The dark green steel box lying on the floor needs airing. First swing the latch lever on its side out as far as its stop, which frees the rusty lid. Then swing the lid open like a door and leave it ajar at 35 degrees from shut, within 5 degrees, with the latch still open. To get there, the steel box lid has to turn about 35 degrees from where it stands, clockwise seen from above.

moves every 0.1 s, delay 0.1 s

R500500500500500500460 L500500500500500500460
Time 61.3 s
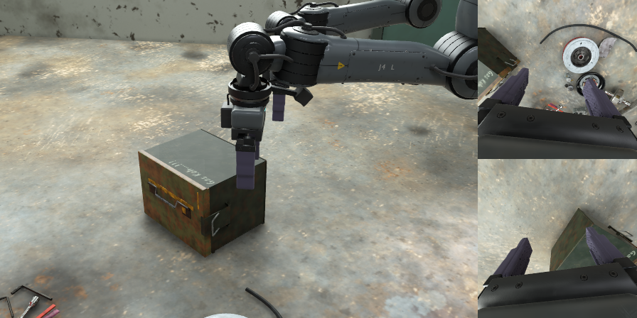C529 R525627543500600500489500401094e611563568 L503609435500600500489500401094e593563446

R503500500500499500460 L503502504500503500460
R508501500500496500460 L507504509501509500460
R516503500500493500500 L515508518501516501500
R523504500500490500500 L522512526502523501460
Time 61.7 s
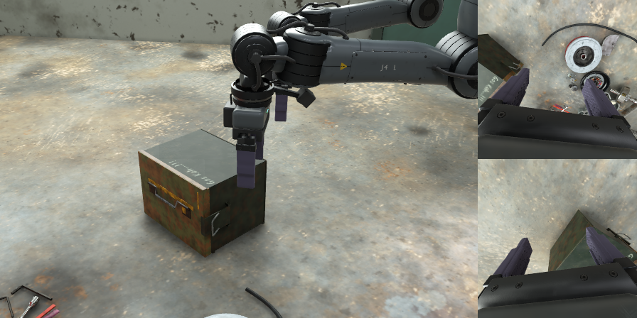C529 R527627543500600500493500400087e613563569 L505610438500600501479501402084e594563447

R530505500500487500460 L526515532502528501460
R535506500500485500460 L527515534502529501460
R537506500500483500466 L526515533503529501474
R537506499500482500500 L526515533503530501500
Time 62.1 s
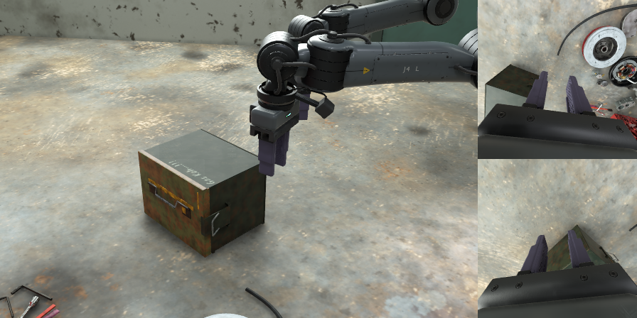C529 R541629543500600500514500401030e623562573 L517617452499600504440503420027e606563451

R537507499500482500500 L526515533503530501500
R538507499500482499500 L526515533503530501500
R538506499500482500500 L526515533502530501500
R538506499500482500500 L526515533502530501500
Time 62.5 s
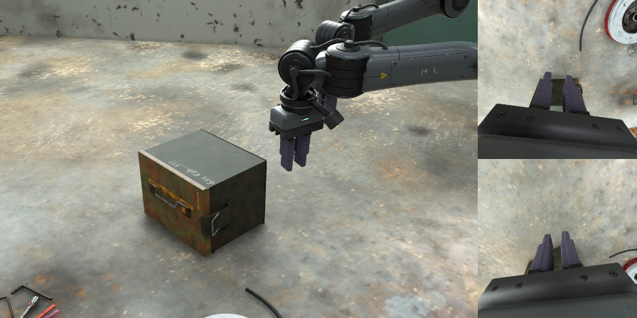C529 R558632543500600500541500409017e635559581 L528623467500600508411504456022e615561453

R539507499500482500500 L526515533503530501500
R538507499499482500500 L526515533503530501500
R537506500499482500500 L526515533503530501500
R536506499500483499500 L526514533503529501500
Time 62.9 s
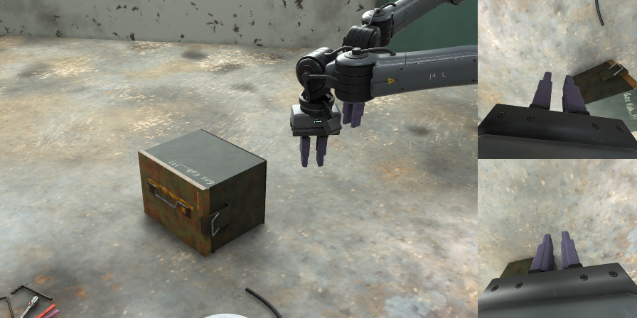C529 R575635542499600500565500424017e641554595 L540630482503599511400503501022e620560447

R533506499500485499500 L526514532503529501500
R528505498500487500500 L524514530503528501500
R521504499500490500500 L520512525502524500500
R515503500500493500500 L514508519501517500500
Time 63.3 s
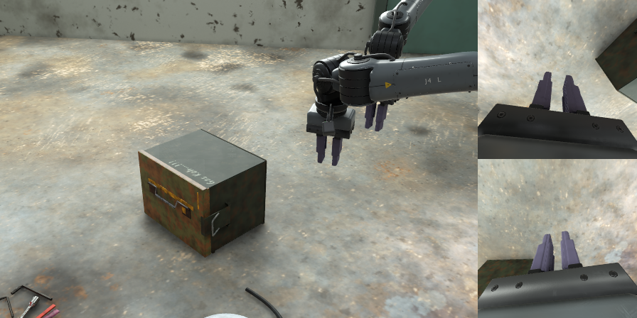C529 R589637542500600500580500441017e637548609 L551637496507599512410501544022e617561440

R509501500499496500500 L508504511501509500500
L503501503501503500500
L501501500
L500500499500500500500
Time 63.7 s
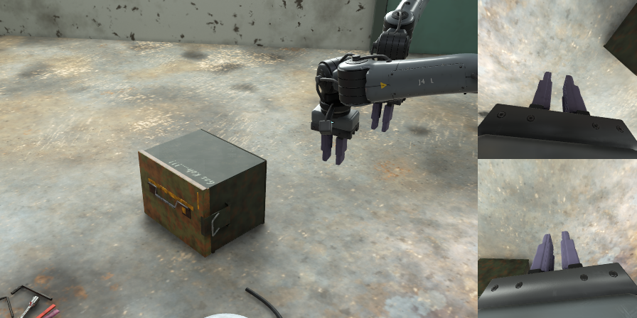C529 R592638543500600500583500445017e636546613 L554638500508599512417500555022e614561438

hold
hold
hold
L500500501
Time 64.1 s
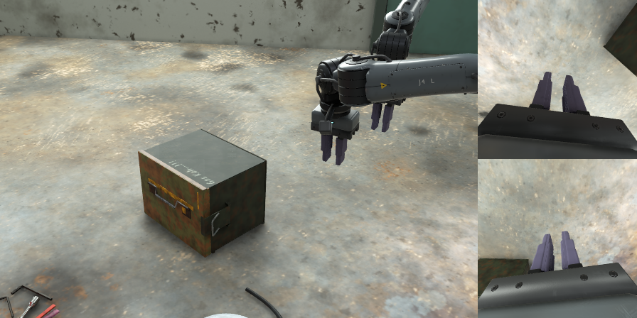C529 R592638542500600499583500445017e636547613 L554638500508599512417500555022e614561438

hold
hold
hold
B501499502
B503497508
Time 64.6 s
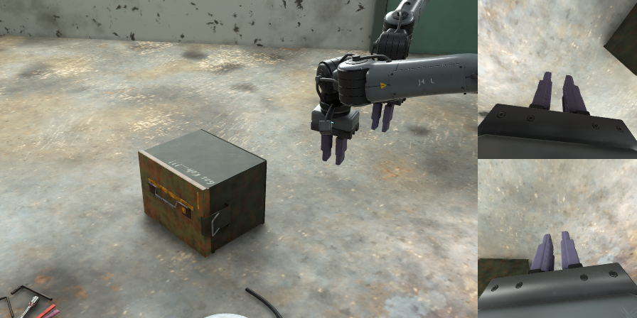C529 R592638542500600499583500445017e636547613 L554638500508599512416500555022e614561438

R499500501 L499500501 B507493515
B511490523
B514487531
B517484538
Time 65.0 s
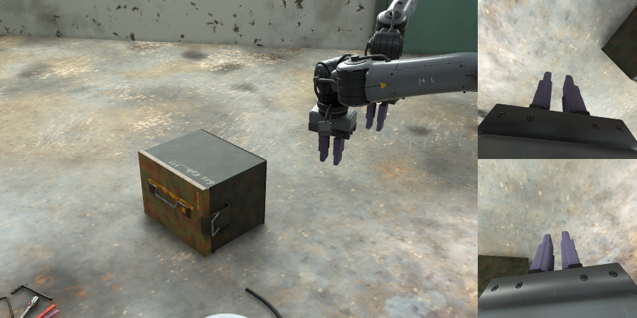C529 R588638544500600499586500449017e628547617 L552638500508599513414500550022e614561441

B521481544
B524479550
B527477556
B529475562
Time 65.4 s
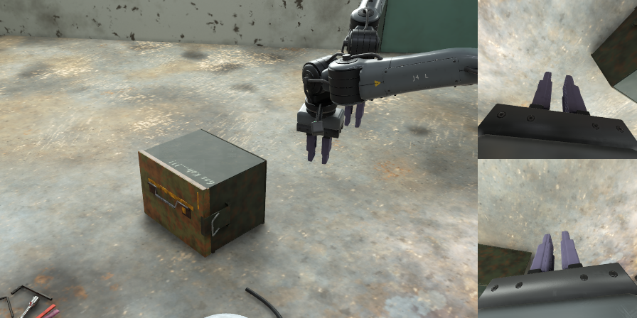C529 R573638550500600499593500462017e605547626 L544638500506599514407500537022e615561451

B531473567
B533472570
B535471573
B537469577
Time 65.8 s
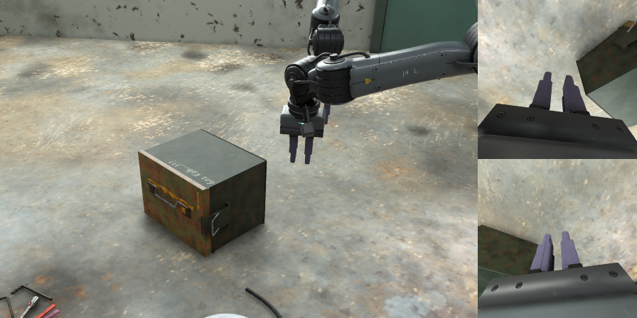C529 R551638553500600500598500483017e568547635 L534638499503599515401500517022e613561465

B538468580
B539468581
B539468581
B539468580
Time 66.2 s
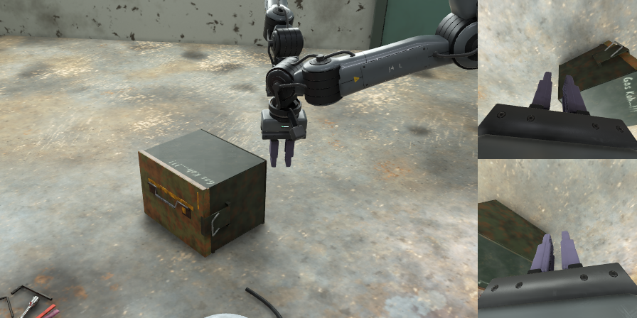C529 R525638551500600500600500508017e522547634 L521638494499599515400500492022e607561480

B538468580
B537469579
B536470576
B535471573
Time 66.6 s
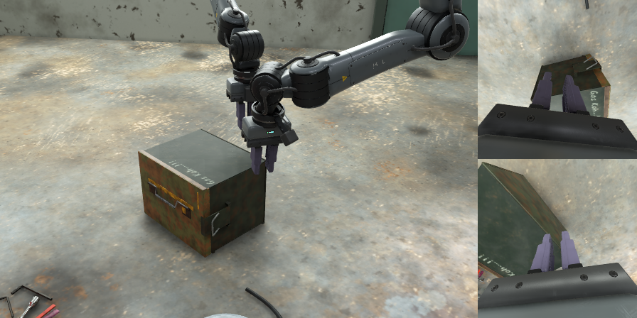C529 R501638543500600500595500532017e477547622 L511638486495599514405500468022e598561495

B533472569
B531473565
B528475561
B526478555
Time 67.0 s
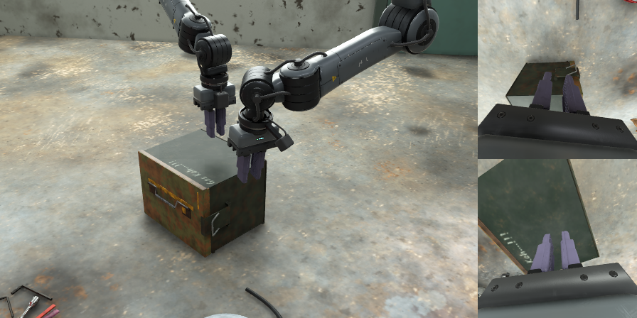C529 R482638530500600500586500551017e441547603 L504638478492599513414500448022e587561504

B523480549
B520482543
B517485537
B513488529
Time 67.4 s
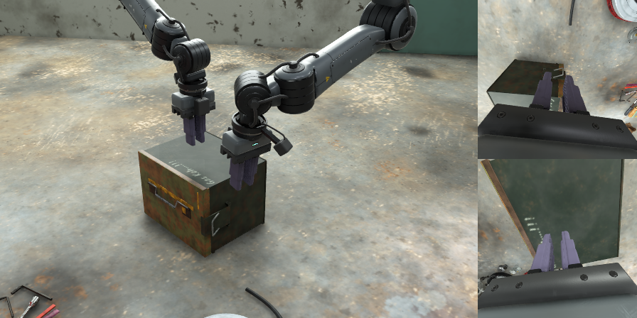C529 R471638520500600500577500563017e418547584 L500638471491599511423500436022e577561510

B509491522
B506494514
B503497507
hold
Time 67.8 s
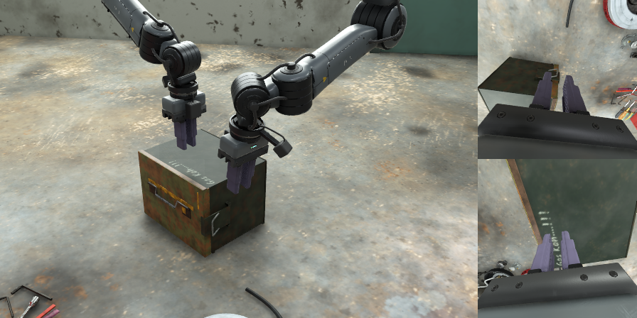C529 R466638515500600500573500568017e409547575 L499638468490599511427500432022e573561512

hold
hold
hold
hold
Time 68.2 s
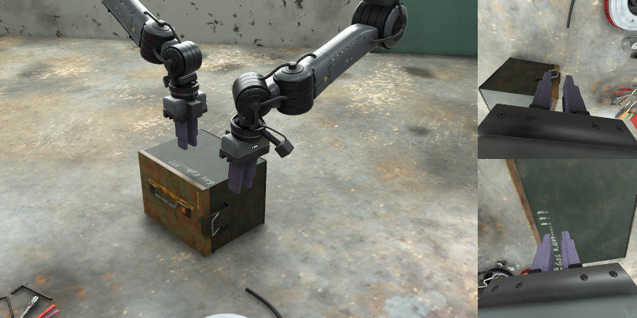C529 R467638516501600500573500568017e408547574 L500638469490599511427500432022e573561512

R500508499 L498507501502499502500
R502517498500499500500 L496515503505498505500
R503522498500498500500 L494523504507498508500
R502524498 L492530506509497510500
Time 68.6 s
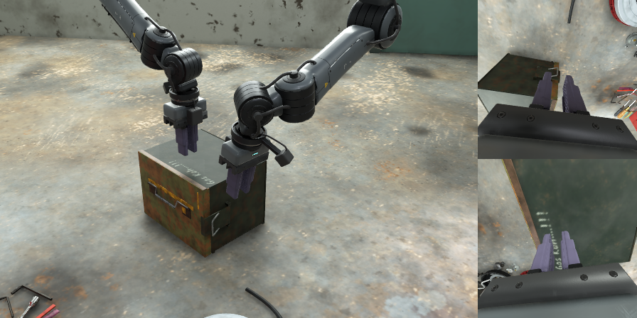C529 R467643515500600500573500569017e409548573 L498643469485598516428500430022e571562513

R501518498 L489535509510496511500
R500510499 L486537510510496511500
R499507501 L484537512510497510500
R500506501 L483535514509497509500
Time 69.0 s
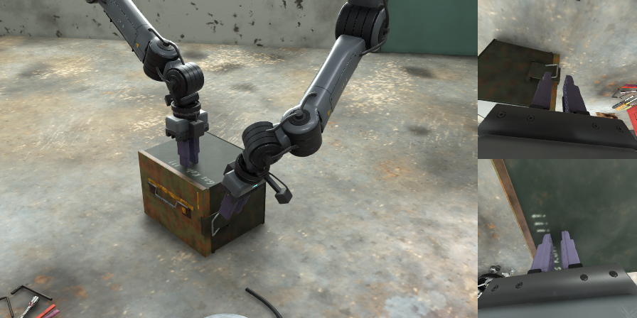C529 R468650514500600500572500569017e411550569 L493659473468590529432500426022e563563509

R500505500 L486528512506498507500
R500506500 L491519509504499504500
L497510505502499502500
hold
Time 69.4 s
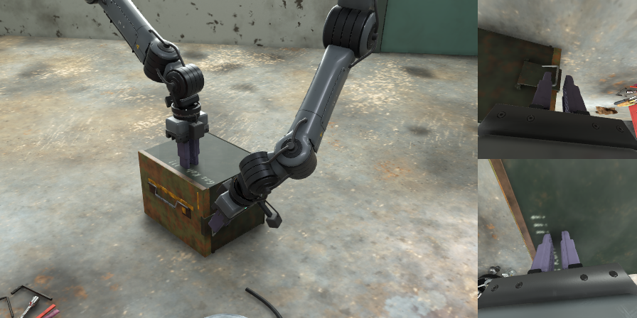C529 R468651515500600500572500569017e411550569 L487670478459584536434500425022e556563500

hold
hold
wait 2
L502500499
L503500499
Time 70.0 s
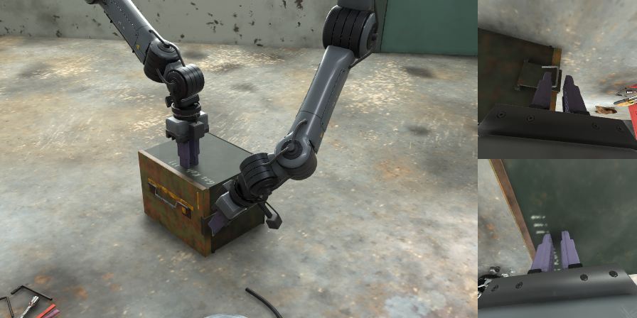C529 R468651515500600500572500569017e411551569 L487670479459584536434500424022e556563499

hold
hold
hold
R500508500 L498507502
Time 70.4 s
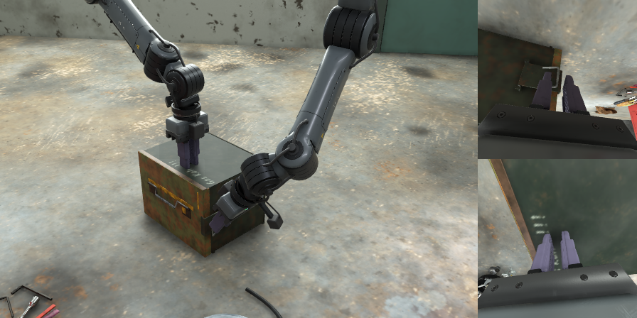C529 R468651515500600500572500569017e411551569 L487670478459584536434500424022e556563499

R500509500 L494513504
R500511500 L493513504
R500512500 L495510503
L498509503
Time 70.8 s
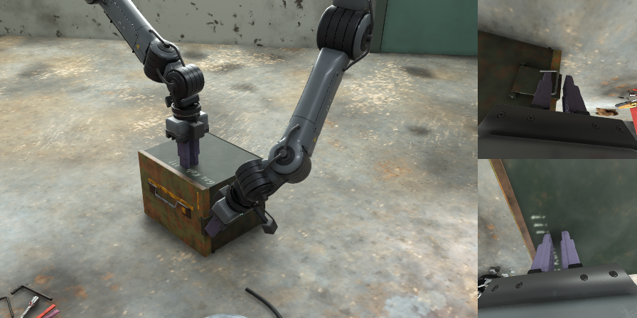C529 R468651515500600500572500569017e412551569 L484675480458584536434500425022e552562496

L500507502
hold
hold
L501500499500500500478
hold
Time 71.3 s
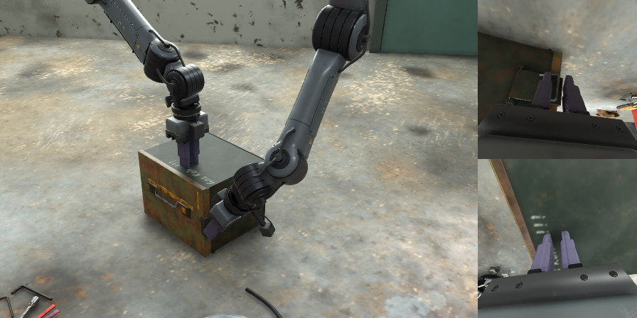C529 R468651515500600500572500569017e412551569 L484678481459584536434500424022e550562493

hold
hold
hold
hold
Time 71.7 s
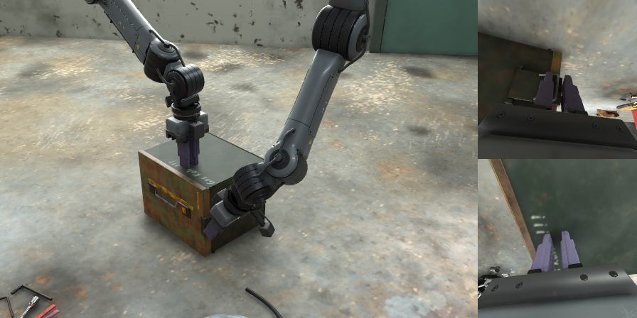C529 R468651515500600500572500569017e412551569 L484678481458584536434500425011e550562493

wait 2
R499512501 L504500497
L506500494
R498512502 L510500492500498500500
R497512503 L513500489500495500500
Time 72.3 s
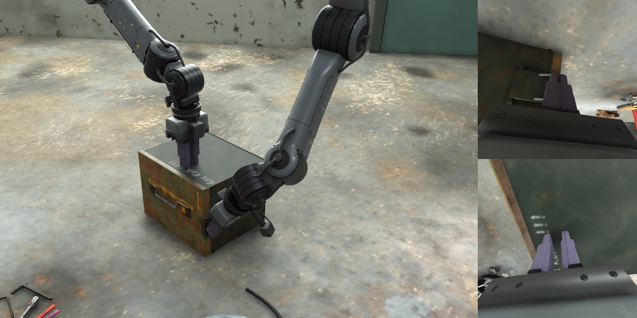C529 R468651515500600500572500569017e412551569 L484678481459584536434500425003e550562493

L516500487499491499500e510502512
R496512504 L513500488499488499500e510502518
L510500490499485500500
L512500490499482500500
